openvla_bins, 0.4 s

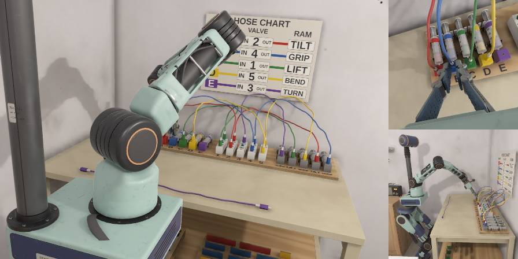R -86 0 1322, 10 62 78, 96 15 -25, 13. Camera 1295, 7 -95 -31

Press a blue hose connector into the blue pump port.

127 136 131 128 128 128 0
